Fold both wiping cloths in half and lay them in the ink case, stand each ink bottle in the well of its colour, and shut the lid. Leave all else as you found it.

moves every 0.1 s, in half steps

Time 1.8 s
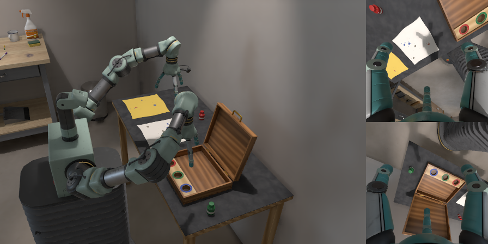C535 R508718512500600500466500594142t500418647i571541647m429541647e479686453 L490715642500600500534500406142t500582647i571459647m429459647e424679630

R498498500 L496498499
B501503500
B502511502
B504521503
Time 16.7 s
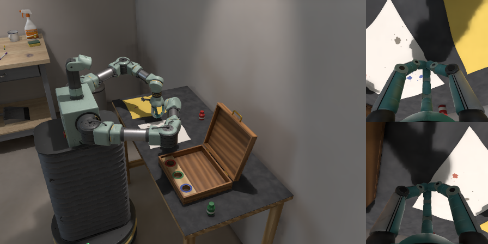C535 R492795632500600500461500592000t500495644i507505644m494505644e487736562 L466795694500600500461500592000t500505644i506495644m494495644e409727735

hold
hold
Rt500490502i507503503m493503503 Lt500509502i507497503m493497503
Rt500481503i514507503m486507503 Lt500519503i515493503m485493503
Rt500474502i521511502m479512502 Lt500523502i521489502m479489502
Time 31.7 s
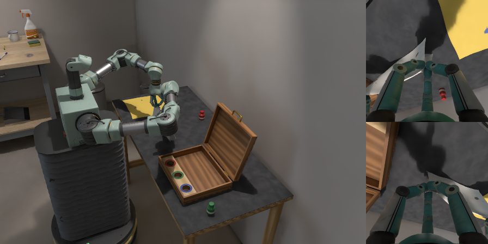C535 R487770634500600500462500593000t500495645i508502645m493508645e486719564 L464770690500600500462500592000t500505644i508493645m492498644e407711732

R431444467 L425444464
R421458464500496500500 L416458461500496500500
R419464463 L414464460
R417466463 L412468460
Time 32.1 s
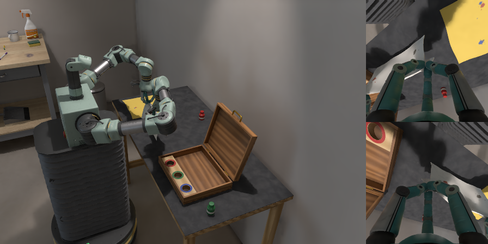C535 R475761628500600500461500592000t500495645i508502645m493508645e485715560 L450762684501600500460500592000t500505644i508493645m492498644e402707734

R417468463498498500500 L412468460500498502500
R423472464498496502500 L417472463500496502500
R433474468 L427474467
R448480474500498502500 L443480476
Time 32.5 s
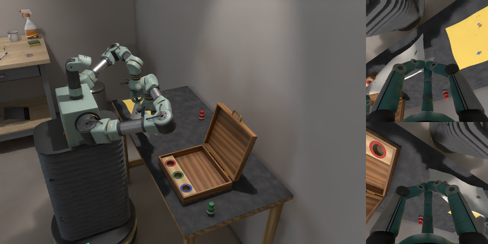C535 R461757622501600500459501591000t500495645i508502645m493508645e484713558 L436757677500600500458500591000t500505644i508493645m492498644e399704736

R461484481 L458484482
L475490490
R489496496
hold
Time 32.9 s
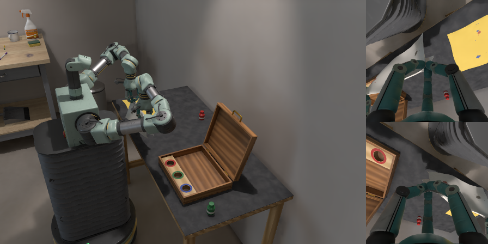C535 R457755620500600500459500591000t500495645i508502645m493508645e484712558 L431755675500600500458500591000t500505644i508493645m492498644e398703736

hold
hold
hold
hold
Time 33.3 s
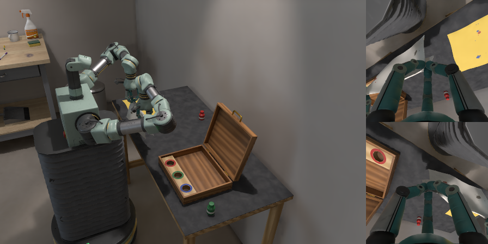C535 R456755620500600500459500591000t500495645i508502645m493508645e484712558 L431755675500600500458500591000t500505644i508493645m492498644e398703736

B500497500
B499490500
L499498496 B499481500
B498471500
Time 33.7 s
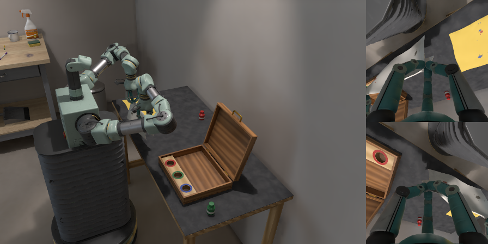C535 R457755617500600499459501591000t500495645i508502645m493508645e485712554 L432755672500600500458500591000t500505644i508493645m492498644e400703732

B497462500
B497454501
B497448501
B496443500
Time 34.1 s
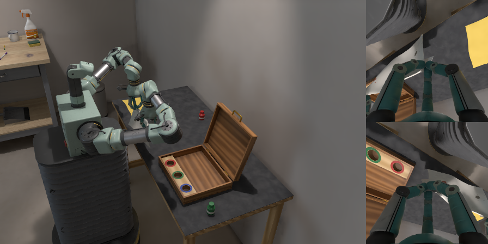C535 R465755598500600500459500591000t500495645i508502645m493508645e492712536 L439755653500600500458500591000t500505644i508493645m492498644e406703714

B496438500
B496434501
B496432501
B496432500
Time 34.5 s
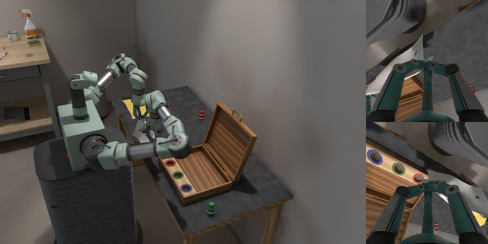C535 R475755572500600499458500591000t500495645i508502645m493508645e503712510 L449755627500600500458500591000t500505644i508493645m492498644e416703688

B495432500
B495434500
R496496499 B496438501
B496442501
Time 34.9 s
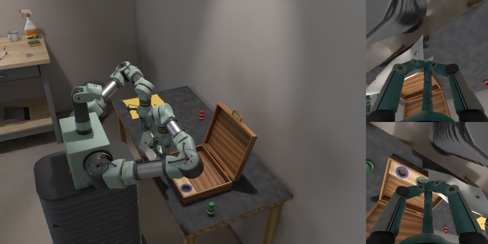C535 R485755545500600500458500591000t500495645i508502645m493508645e513712484 L460755600500600500458500591000t500505644i508493645m492498644e426703661

B497447500
B497454500
B497462500
B498470500
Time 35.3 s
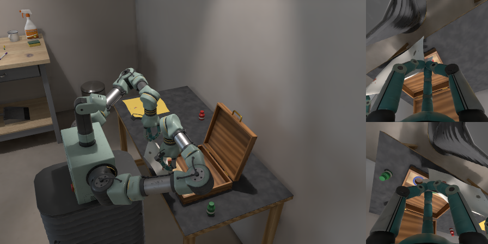C535 R493755526500600500458500591000t500495645i508502645m493508645e521712465 L467755581500600500458499591000t500505644i508493645m492498644e434703642

B499479500
B499489501
hold
hold
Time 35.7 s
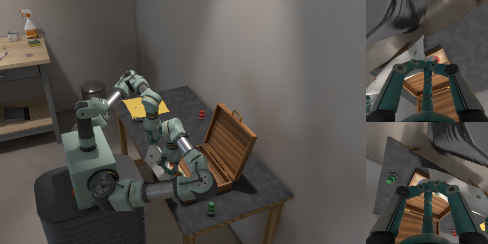C535 R495755520500600500458500591000t500495645i508502645m493508645e523712460 L469755575500600500458500591000t500505644i508493645m492498644e435703637

hold
hold
hold
hold
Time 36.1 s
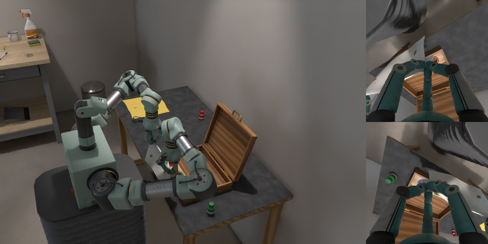C535 R495755521500600500458500591000t500495645i508502645m493508645e523712459 L469755576500600500458500591000t500505644i508493645m492498644e436703637

hold
hold
hold
hold
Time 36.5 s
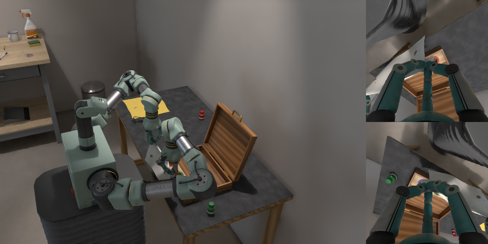C535 R495755521500600500458500591000t500495645i508502645m493508645e523712459 L469755576500600500458500591000t500505644i508493645m492498644e436703637

hold
hold
hold
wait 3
R498518502 L500518502
